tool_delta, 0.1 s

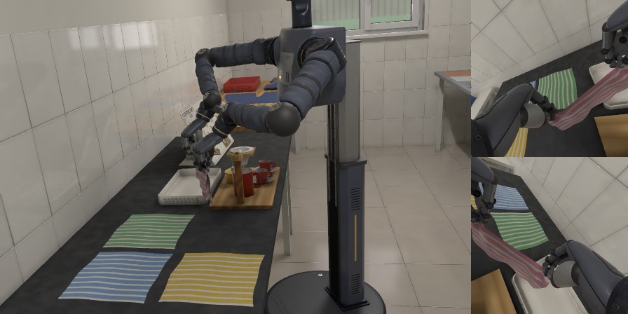R -202 510 1659, 3 100 -8, -92 -1 -40, 0, tips 19 47 121, 24 58 126, 8 51 123, -10 43 56, -22 42 51. L -147 507 1478, -3 100 9, 98 2 19, 0, tips 13 -42 125, 23 -51 126, 6 -53 126, -10 -42 56, -22 -42 51. Base. Camera 706, -3 31 95, 100 8 0

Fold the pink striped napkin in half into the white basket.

R499500500500500500500t500522488i497482493m498491494r500500500l500499501 L499500500500500500500t506465483i496517492m499518489r500500500l501501501 B500500431
